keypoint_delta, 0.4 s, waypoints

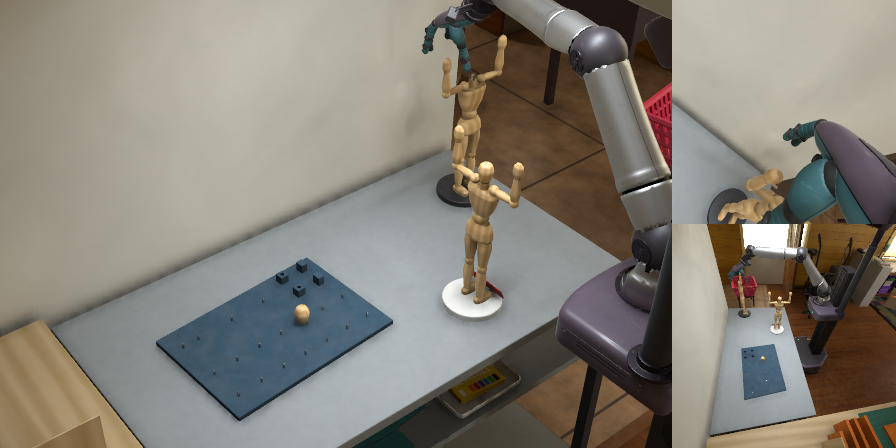R 247 1111 2047, 4 100 4, -67 0 74, 96, tips 15 -12 123, 24 106 124, 6 107 125, -10 40 66, -21 39 59. Base. Camera 1517, 0 61 79, 100 0 0

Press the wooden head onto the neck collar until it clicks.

R490490485484500518516500482t500516501i500483502m500486500r500500499l500500500 B500500500
